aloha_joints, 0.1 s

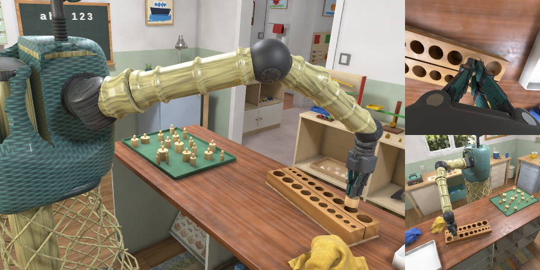R joints 120 46 12 65 -40 -58 0, 795 -699 132, -1 0 -100, -21 -98 0, 6. Torso joints 695. Base. Camera -284 -1191 727, 57 74 -36, 80 -60 3
[2.097, 0.805, 0.215, 1.135, -0.702, -1.010, 0.007, 0.05, 0.695, 0.000, 0.000, 0.000]

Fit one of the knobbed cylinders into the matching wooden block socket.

[2.092, 0.806, 0.216, 1.137, -0.700, -1.004, 0.005, 0.00, 0.695, 0.000, 0.000, 0.000]
